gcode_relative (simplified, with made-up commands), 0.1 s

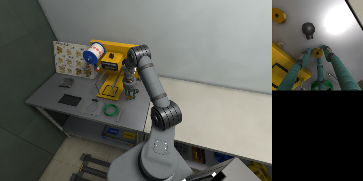R 570 -150 17, 0 0 -100, -71 -71 0, 48. Base. Head -31 48. Camera 7 129 807, 57 -34 -75, -51 -86 0

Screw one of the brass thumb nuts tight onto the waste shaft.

G91 G1 X0.0 Y0.0 Z0.0 A0.0 B0.0 C0.0 S8.1
